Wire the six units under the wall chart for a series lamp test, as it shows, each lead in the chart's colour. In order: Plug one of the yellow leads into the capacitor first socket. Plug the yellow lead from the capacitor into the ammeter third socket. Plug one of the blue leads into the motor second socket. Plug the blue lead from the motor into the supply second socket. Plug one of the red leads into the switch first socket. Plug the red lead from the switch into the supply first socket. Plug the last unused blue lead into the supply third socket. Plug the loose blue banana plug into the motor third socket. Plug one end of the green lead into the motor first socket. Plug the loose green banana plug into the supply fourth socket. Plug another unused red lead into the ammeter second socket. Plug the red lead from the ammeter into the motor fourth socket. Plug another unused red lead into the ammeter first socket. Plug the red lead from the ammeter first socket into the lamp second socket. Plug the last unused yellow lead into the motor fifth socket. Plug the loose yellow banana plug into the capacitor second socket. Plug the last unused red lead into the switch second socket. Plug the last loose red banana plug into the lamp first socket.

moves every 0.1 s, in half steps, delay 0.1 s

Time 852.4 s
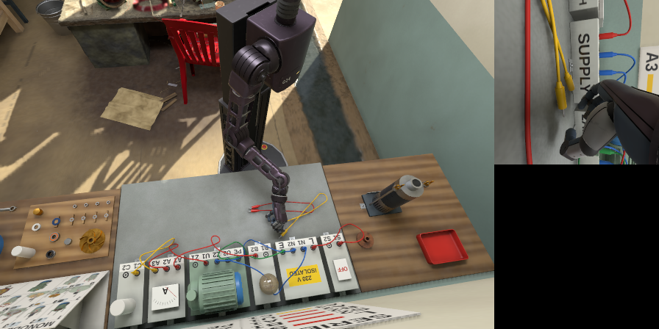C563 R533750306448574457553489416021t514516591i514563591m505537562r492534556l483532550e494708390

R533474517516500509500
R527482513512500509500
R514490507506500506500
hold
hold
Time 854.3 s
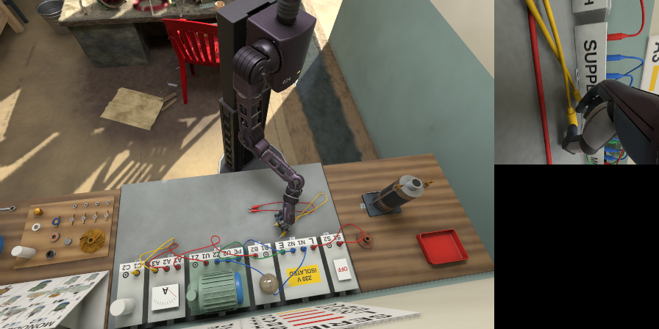C563 R539755308440573469532487406011t514522591i515553592m505537562r492534556l483532550e510708389

Ri500495500
R500502502i500495500
Ri501495500
Ri501495500
Ri501495500
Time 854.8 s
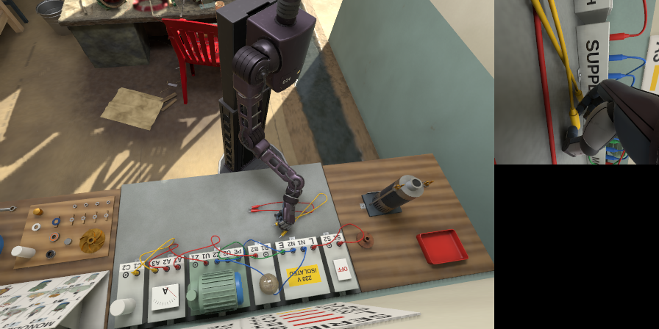C563 R540755308440574469532487406010t513520590i516547592m505537562r492534556l483532550e510708389

Rt501502500i500498499
Rt502511497i502490493m500500498r500500498l500500499
Rt503522491i504483485m500500497l500500498
Rt504524489i505481484r500500497
Rt503519490i504482486m500500497l501500498
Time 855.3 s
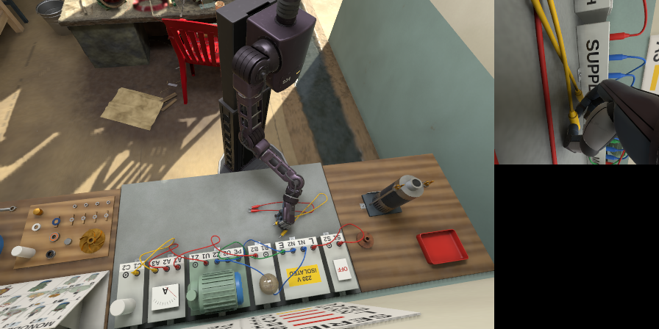C563 R539755308440574469532487406004t513524591i516544591m505537560r492534554l482532549e510708389

R500500500t504522486i505479481r500500498l501500498
R500494500t504524483i506477477m500500497r500500498
R494488508500502500500r500500498l500500498
R489480521500506500500t504522484i506477478m500500497r500500498l500500498
R482476535502508502500t503517487i505480482r500500498
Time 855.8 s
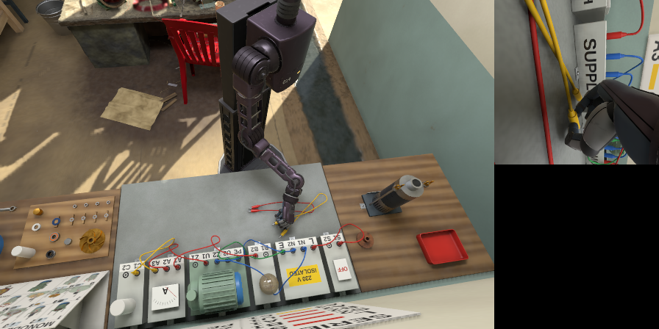C563 R538753310439574470531487406003t513526592i516545593m505537556r492534551l483533546e509709391

R476476547504508502500t503512491i504483487m500500498r500500498l500500498
R469484557506510502500t501510492i503485489m500500498r499500498
R463494564506514502500t500513490i504483486m500500498r499500498l500501498
R459500568506516504500t500516488i505481484m500501498r500501498
R459502572508514504500t500519486i505479481r500501499
